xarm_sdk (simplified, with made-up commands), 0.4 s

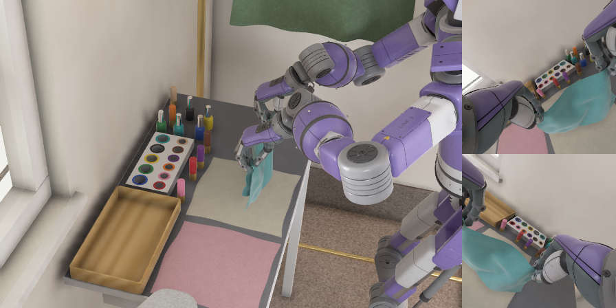R 462 27 168, 0 0 -100, 100 1 0, 0, tips 16 38 126, 23 51 126, 4 52 126, -13 47 122. L 449 205 175, 0 0 -100, -100 -1 0, 0, tips 15 -49 122, 21 -62 125, 4 -66 125, -12 -61 122. Base. Camera 205 1520 1281, 18 -76 -63, -96 -26 4
right.set_servo_cartesian([462.4, 27.2, 168.4, -179.8, -0.2, 90.5])
right.set_gripper_position(0)
right.move_thumb(16.3, 37.8, 125.7)
right.move_index(22.7, 51.3, 126.0)
right.move_middle(4.2, 52.5, 126.4)
right.move_ring(-12.8, 47.3, 121.9)
left.set_servo_cartesian([449.0, 205.2, 174.6, 179.9, -0.2, -89.5])
left.set_gripper_position(1)
left.move_thumb(14.9, -49.1, 121.7)
left.move_index(21.3, -62.2, 124.9)
left.move_middle(3.8, -66.2, 124.6)
left.move_ring(-12.5, -61.4, 121.8)
base.move(0.0, 0.0, 0.0)

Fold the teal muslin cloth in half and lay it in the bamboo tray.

right.set_servo_cartesian([462.4, 27.1, 168.4, -179.8, -0.2, 90.5])
right.move_thumb(16.5, 59.5, 117.5)
right.move_index(20.1, 39.1, 121.4)
right.move_middle(4.7, 44.4, 122.3)
right.move_ring(-12.8, 48.0, 121.9)
left.set_servo_cartesian([449.1, 205.0, 174.4, 179.9, -0.2, -89.5])
left.set_gripper_position(0)
left.move_thumb(17.1, -57.3, 118.3)
left.move_index(20.6, -53.9, 122.2)
left.move_middle(4.0, -64.7, 124.2)
left.move_ring(-12.5, -62.2, 121.8)
base.move(0.1, 0.0, 0.0)
